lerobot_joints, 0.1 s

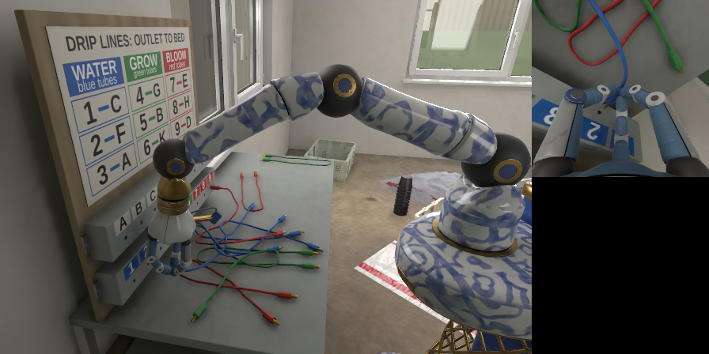R joints 18 62 25 58 -29 57 -68, 700 -77 62, 13 -5 -99, 25 97 -1, 5, tips 0 -16 146, 6 4 145, -5 6 143. Torso joints 513. Base. Camera 608 530 529, -16 -90 -40, -98 18 0
{"j1.pos": 17.8, "j2.pos": 62.1, "j3.pos": 25.1, "j4.pos": 58.2, "j5.pos": -28.5, "j6.pos": 57.4, "j7.pos": -67.8, "grip.pos": 3, "thumb_x.pos": 0.0, "thumb_y.pos": -16.3, "thumb_z.pos": 146.3, "index_x.pos": 6.0, "index_y.pos": 4.5, "index_z.pos": 145.3, "middle_x.pos": -4.9, "middle_y.pos": 5.6, "middle_z.pos": 143.3, "t1.pos": 513.0, "forward.pos": 0.0, "left.pos": 0.0, "turn_left.pos": 0.0}

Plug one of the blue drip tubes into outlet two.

{"j1.pos": 17.8, "j2.pos": 61.9, "j3.pos": 25.1, "j4.pos": 58.5, "j5.pos": -28.6, "j6.pos": 57.2, "j7.pos": -67.7, "grip.pos": 6, "thumb_x.pos": 0.0, "thumb_y.pos": 2.7, "thumb_z.pos": 136.3, "index_x.pos": -13.9, "index_y.pos": -8.0, "index_z.pos": 129.8, "middle_x.pos": 10.1, "middle_y.pos": -5.8, "middle_z.pos": 131.3, "t1.pos": 513.0, "forward.pos": 0.1, "left.pos": 0.0, "turn_left.pos": 0.0}
